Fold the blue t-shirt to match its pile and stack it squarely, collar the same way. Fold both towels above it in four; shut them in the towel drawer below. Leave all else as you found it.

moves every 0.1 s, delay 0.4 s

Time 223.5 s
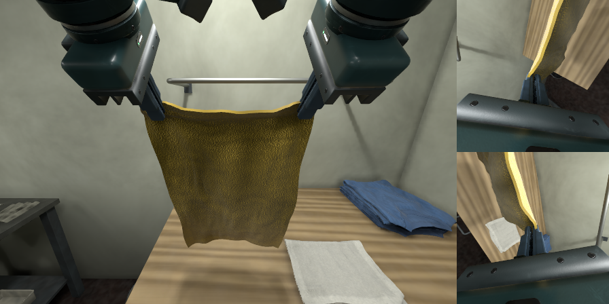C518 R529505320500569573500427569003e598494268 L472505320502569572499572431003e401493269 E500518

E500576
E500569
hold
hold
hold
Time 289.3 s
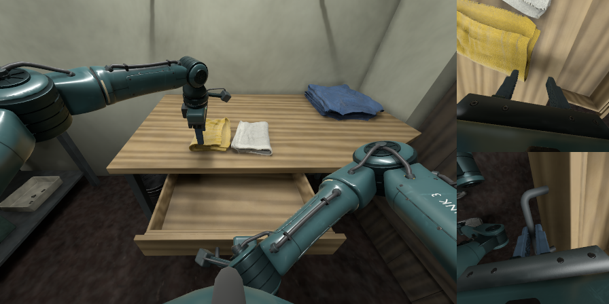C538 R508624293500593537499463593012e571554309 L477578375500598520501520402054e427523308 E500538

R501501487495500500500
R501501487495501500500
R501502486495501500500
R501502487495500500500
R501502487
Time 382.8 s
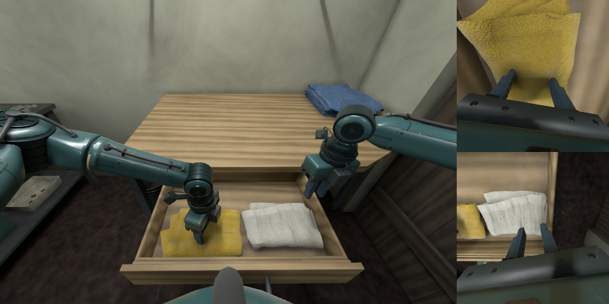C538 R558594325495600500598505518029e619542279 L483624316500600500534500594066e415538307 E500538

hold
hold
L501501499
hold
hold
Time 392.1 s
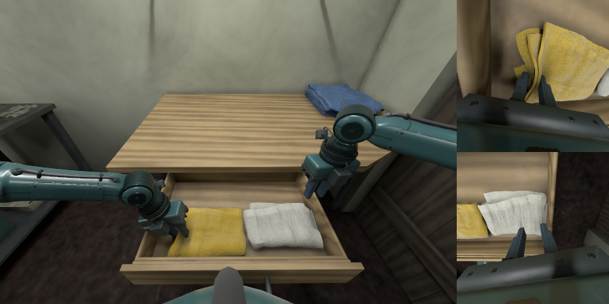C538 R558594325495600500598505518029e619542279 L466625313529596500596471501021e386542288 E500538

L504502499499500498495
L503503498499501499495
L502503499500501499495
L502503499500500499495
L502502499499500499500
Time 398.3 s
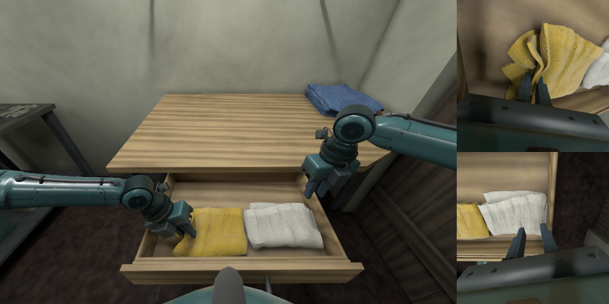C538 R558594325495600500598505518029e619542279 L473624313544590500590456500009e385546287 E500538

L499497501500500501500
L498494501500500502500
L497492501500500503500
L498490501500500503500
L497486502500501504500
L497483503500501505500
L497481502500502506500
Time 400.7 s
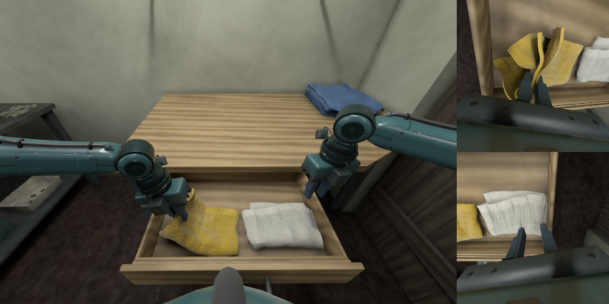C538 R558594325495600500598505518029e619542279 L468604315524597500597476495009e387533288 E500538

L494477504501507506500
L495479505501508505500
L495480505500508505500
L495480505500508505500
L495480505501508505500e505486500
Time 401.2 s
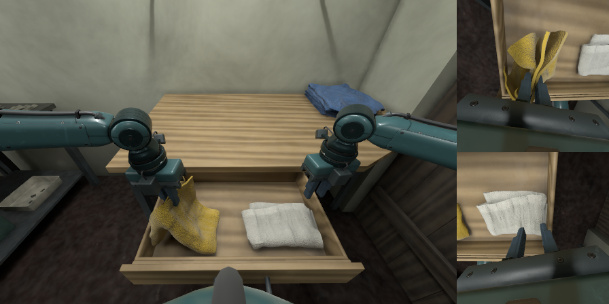C538 R558594325495600500598505518029e619542279 L464590317513599500598487485009e388525288 E500538

L495483504501508505500
L495488503500508504500
L496492503500507504500
L496494502500507503500
L496494502500507503500
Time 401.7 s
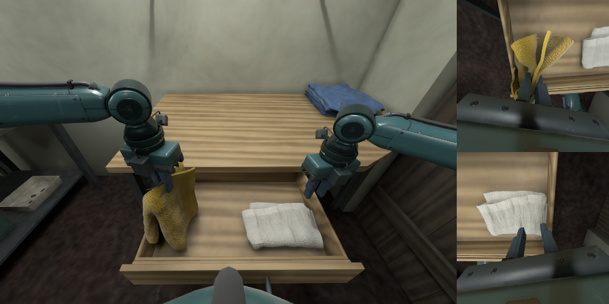C538 R558594325495600500598505518029e619542279 L462579319505600501596496471009e390520289 E500538

L496494502500507503500
L497495502500505503500
hold
hold
hold
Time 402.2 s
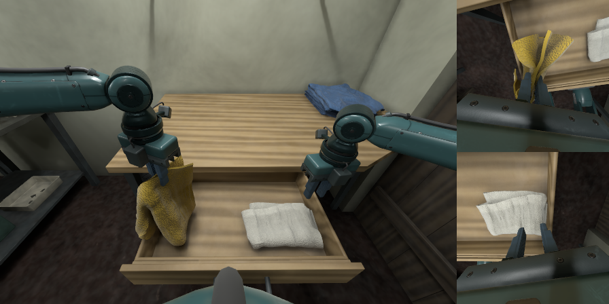C538 R558594325495600500598505518029e619542279 L459575321499600500592501460009e392517289 E500538

hold
hold
hold
hold
L500500500500501500500
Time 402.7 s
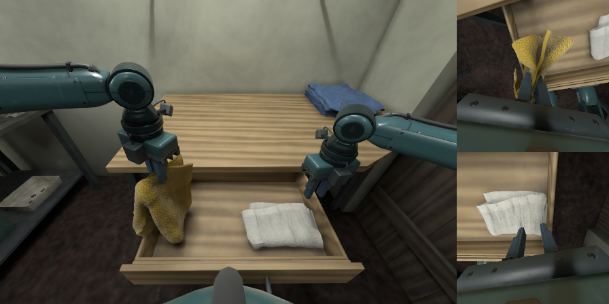C538 R558594325495600500598505518029e619542279 L459574321497600500590503457009e393516289 E500538

hold
hold
hold
hold
hold
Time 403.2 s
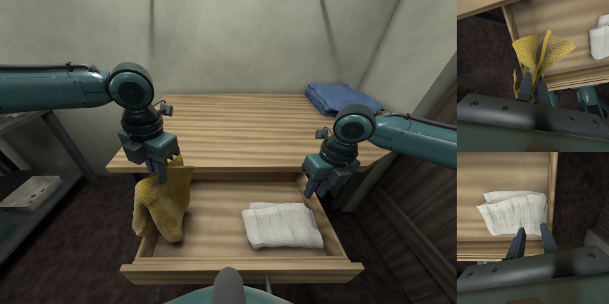C538 R558594325495600500598505518029e619542279 L459575321497600500590503457009e392516289 E500538

hold
hold
hold
hold
hold
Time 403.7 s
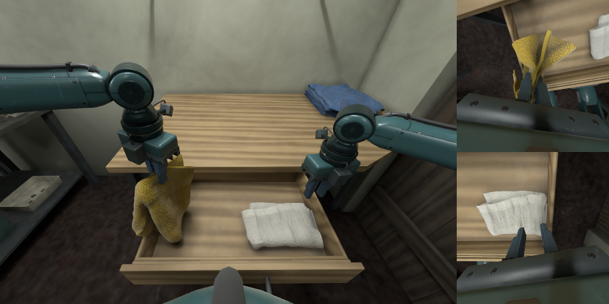C538 R558594325495600500598505518029e619542279 L459575321497600500590503457009e392516289 E500538

hold
hold
hold
hold
hold
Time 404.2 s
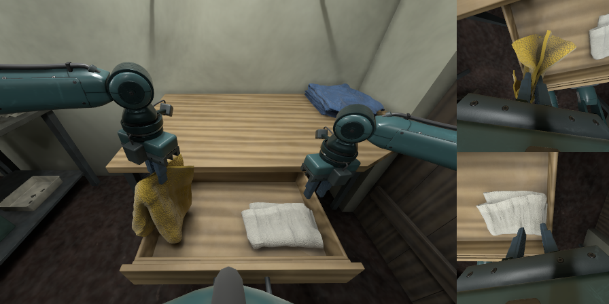C538 R558594325495600500598505518029e619542279 L459575321497600500590503457009e392516289 E500538

hold
hold
hold
hold
hold
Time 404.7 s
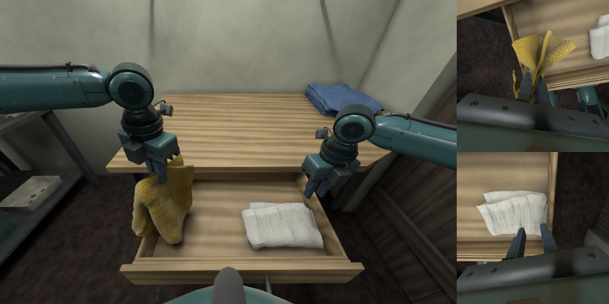C538 R558594325495600500598505518029e619542279 L459575321497600500590503457009e392516289 E500538

hold
hold
hold
hold
hold
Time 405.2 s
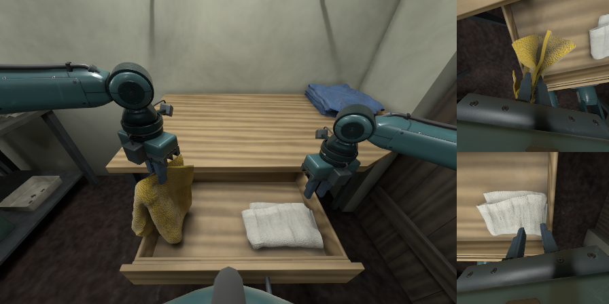C538 R558594325495600500598505518029e619542279 L459575321497600500590503457009e392516289 E500538

hold
hold
hold
hold
hold
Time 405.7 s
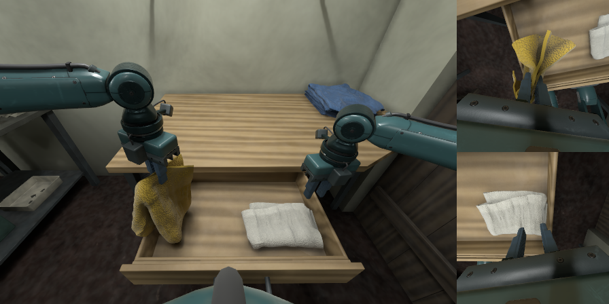C538 R558594325495600500598505518029e619542279 L459575321497600500590503457009e392516289 E500538

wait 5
L496501501
L493503501500502500500
L491504501500503500500
L491504501
L491504502500502501500
L492505502500502501500
L495506501
L498508500
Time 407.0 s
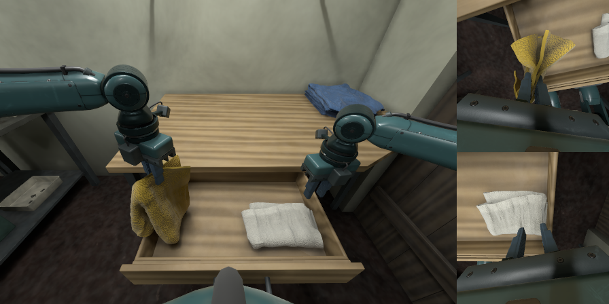C538 R558594325495600500598505518029e619542279 L456576321497600500589503455009e391517288 E500538

L500508500
L500508500500500501500
L500509500
L500509500500500501500
L500509500
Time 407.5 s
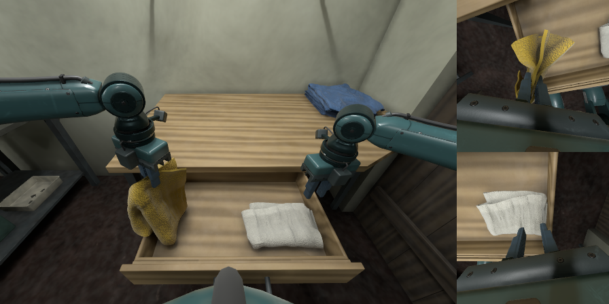C538 R558594325495600500598505518029e619542279 L453579322496600500589503454009e389519287 E500538

L501508500500500501500
L505508500500498502500
L510507499501497503500e511496509
L513507499501497503500e514495511
L513506500501497503500
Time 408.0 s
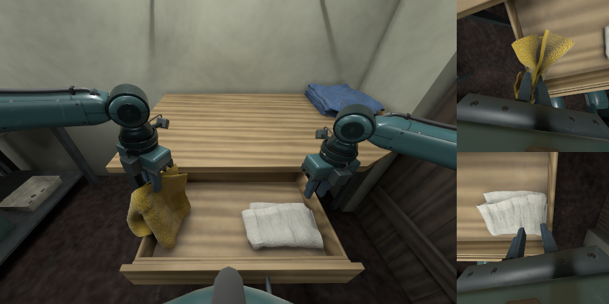C538 R558594325495600500598505518029e619542279 L453584322495600500589504454009e389521288 E500538

L512507500500497503500
L513507500500497503500
L513507500501497503500
L513507500501497503500
L513507499501497503500
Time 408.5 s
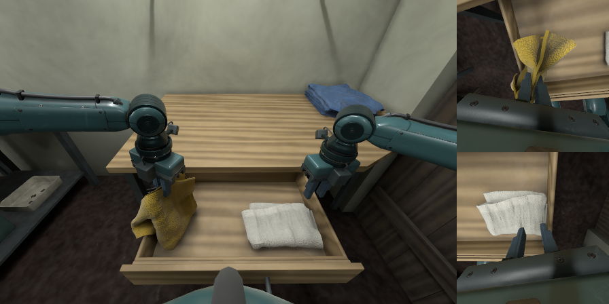C538 R558594325495600500598505518029e619542279 L459588322491600500591509459009e395521293 E500538

L513507499501496503500
L513509500501496504500
L514510500501495504500
L515511499501495504500
L515511499501494505500
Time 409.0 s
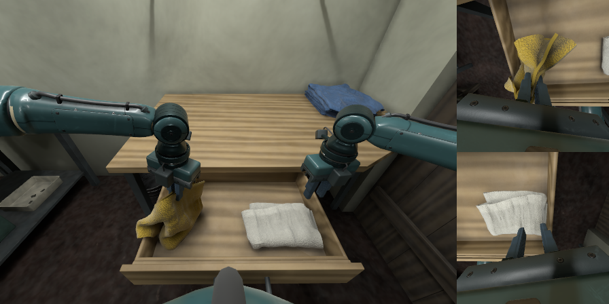C538 R558594325495600500598505518029e619542279 L466592321486599500592514464009e403521298 E500538

L515511499502494505500e525501510
L515511499502495504500e523500508
L514511499501495504500
L514511499501494504500
L514511499502494505500
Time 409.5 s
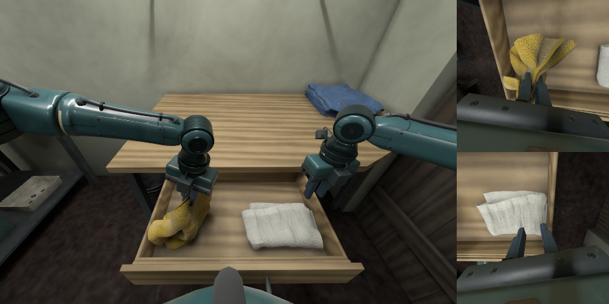C538 R558594325495600500598505518029e619542279 L473597321478598500594521474009e414523304 E500538

L513511499502495505500
L512512499502496504500
L512512500502495504500
L513511500502495504500
L513511499501495504500
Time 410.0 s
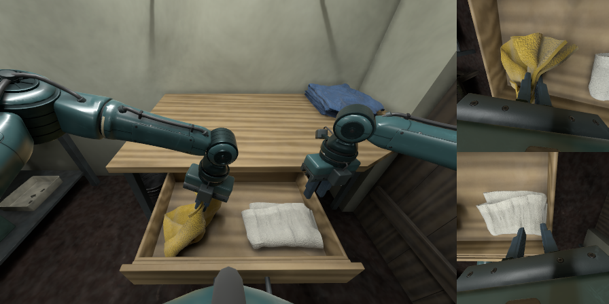C538 R558594325495600500598505518029e619542279 L481603321470596500594529483009e426524308 E500538

L512512499502496504500
L511511499502496504500
L508507500501497503500
L503502500
hold
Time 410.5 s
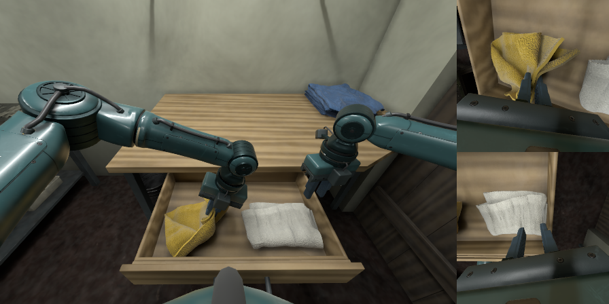C538 R558594325495600500598505518029e619542279 L487609320464593500593536492009e438528311 E500538

hold
hold
L500500500
hold
hold
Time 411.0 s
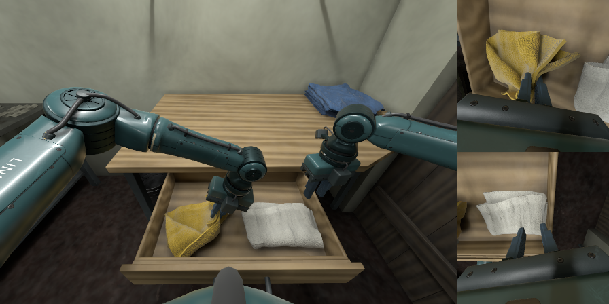C538 R558594325495600500598505518029e619542279 L490612320461592500592539495008e443531311 E500538

L503504501501499502500
L506507501501498504500
L507509502501497505500
L507509502501497504500
L507509502501497504500
L507509501501498504500
L505509501501499504500
L503509502501499504500
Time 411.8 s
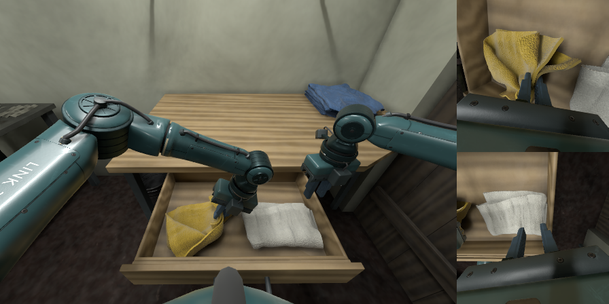C538 R558594325495600500598505518029e619542279 L492614321456590500590544498008e448533311 E500538

L502509502500499504500e513506498
L502508501500500503510e512505498
L500504500e505502499
L498501500500500501500e502501500
L497498501500500501497
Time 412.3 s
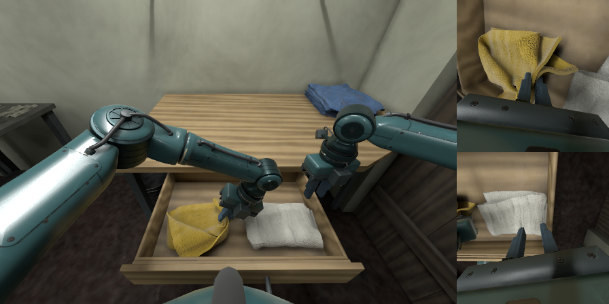C538 R558594325495600500598505518029e619542279 L495619322451587500587549501008e455538310 E500538

L497498500500500500507
L497498499
L497498500
hold
hold
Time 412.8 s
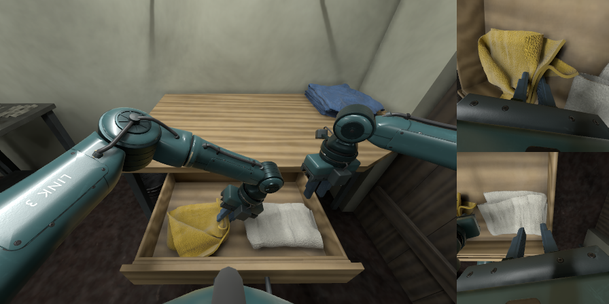C538 R558594325495600500598505518029e619542279 L494621322448586500586552500016e458539310 E500538

hold
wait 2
L507497500500500497500
L513494500500500494500
L516492500500500493500
L516492500500500493500
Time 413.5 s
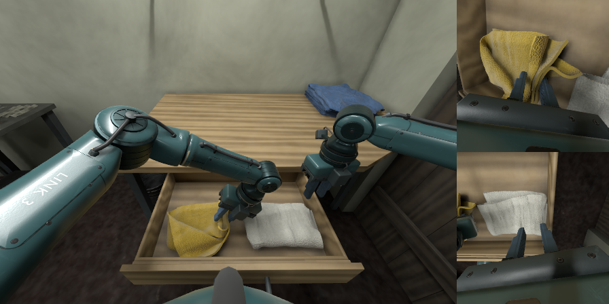C538 R558594325495600500598505518029e619542279 L493620322449586499586551501026e457538310 E500538

L516492500500500492500
L515491500501500491500
L514490500501500491500
L512489501500500490500
L505487500500500490500
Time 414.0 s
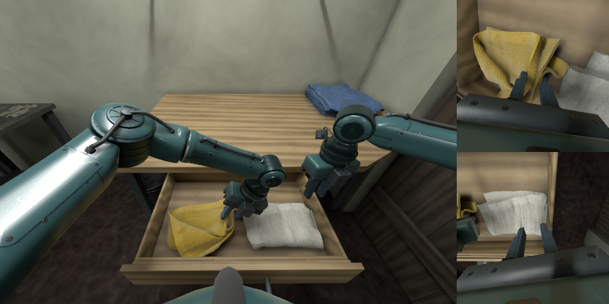C538 R558594325495600500598505518029e619542279 L499617322457590500590543501026e456537310 E500538

L497484498500500491503
L493483497500500492500e473485500
L492482497500500491500
L492482497500500491500
L491483498500499492503
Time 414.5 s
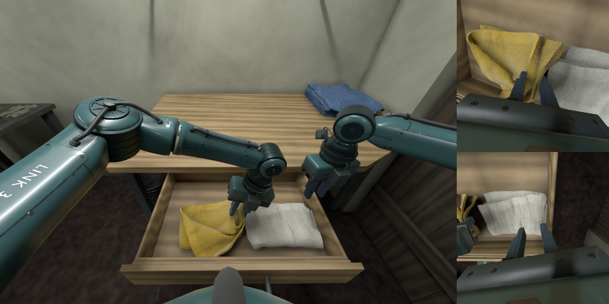C538 R557594325495600500598505518029e619542279 L506612322473596500596527501026e451534311 E500538

L486485496500496494500
L480487493500494495500
L476488492500493495500
L476489492500492495500
L477488492500492495500
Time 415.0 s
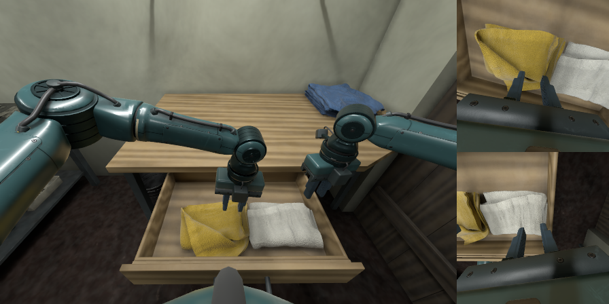C538 R558594325495600500598505518029e619542279 L502602320488599501599512501032e436527310 E500538

L478489492500492496500e470493489
L486493495e481492492
Le494496497
hold
hold
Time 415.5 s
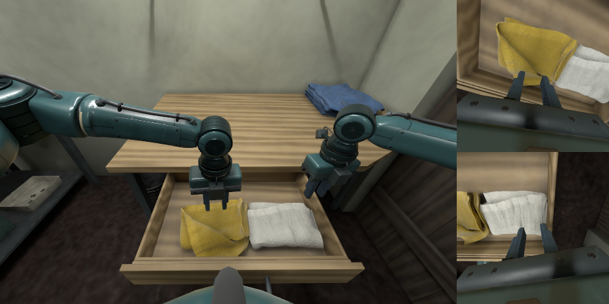C538 R558594325495600500598505518029e619542279 L490595316498600500599502514032e418524306 E500538

L500512508500501500510
L500523516500503500520
L499529519500504500500
L500528519500504500514
L501528519500504500500
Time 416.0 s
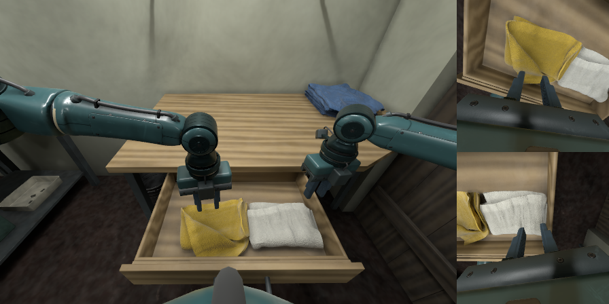C538 R558594325495600500598505518029e619542279 L487594315500600500598500518032e414523304 E500538

L500528518500504500500
L500524512
L500520506
L501518504e505507502
L500518503500500500503
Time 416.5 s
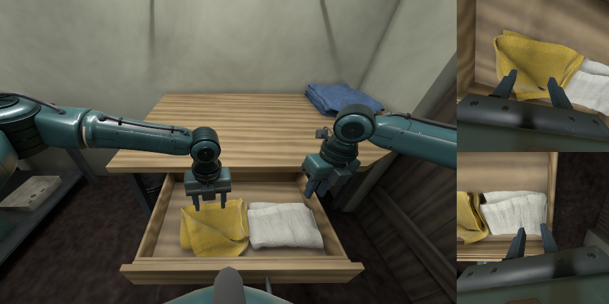C538 R558594325495600500598505518029e619542279 L487607325500600500599500512061e417531307 E500538

L500518503
L500517503
L500510502
L500504501
hold
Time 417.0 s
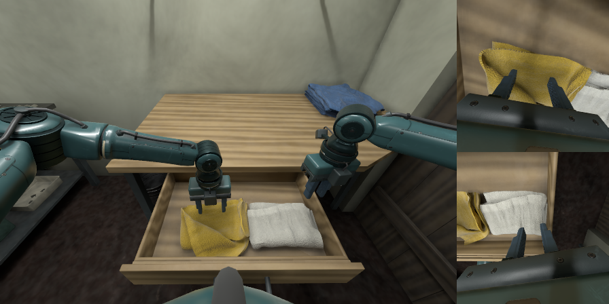C538 R557594325495600500598505518029e619542279 L487618329500600500600500510062e419538308 E500538

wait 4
L500501500
L500502500
L500503500
L500503500
L500503500
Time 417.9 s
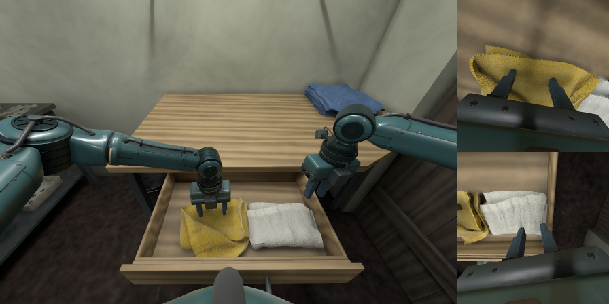C538 R558594325495600500598505518029e619542279 L487623330500600500600500510064e420541309 E500538

hold
L500502500
hold
hold
L500502500
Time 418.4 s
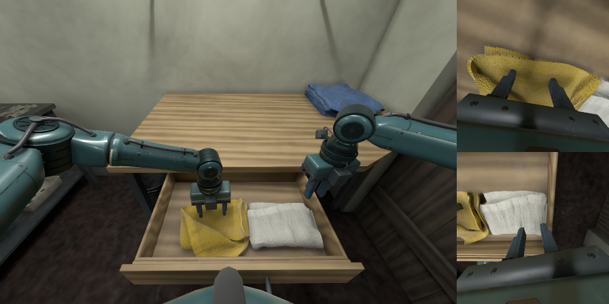C538 R558594325495600500598505518029e619542279 L487624330500600500600500510064e421541309 E500538

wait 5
L499502500
L497502501500501500500
L495502502
L494502502500502500500
L494502502
L494502501500502500500
L493502501
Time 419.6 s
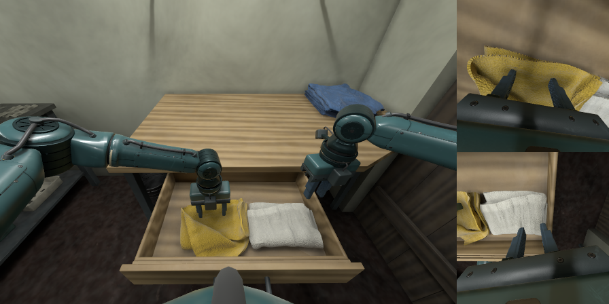C538 R557594325495600500598505518029e619542279 L486624330500600500600500509064e420541309 E500538

L493502502500502501500
L493502502
L493502502500502501500
L493502502
L494502502499502500500
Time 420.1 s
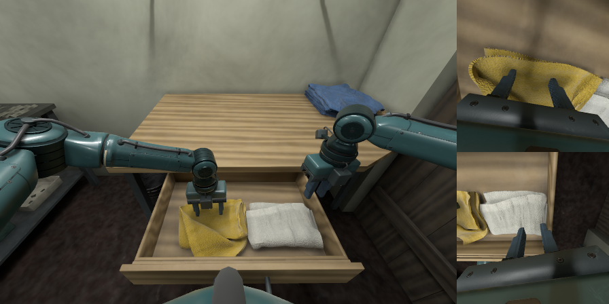C538 R558594325495600500598505518029e619542279 L484624331501600500600499506063e418541308 E500538

L493502502
L493502501500501501500
L493502501500502501500
L494502501
L494502502
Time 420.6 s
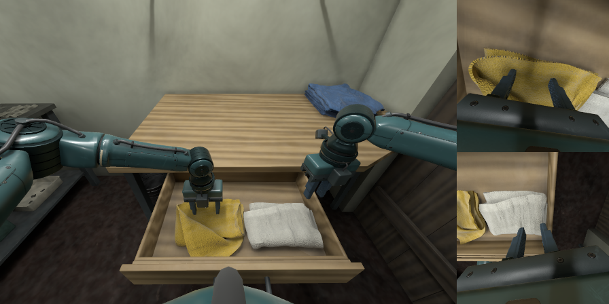C538 R558594325495600500598505518029e619542279 L481624332501600500600499502064e416541307 E500538

L493502502500502501500
L493502502
L493502501500502500500
L494502501
hold
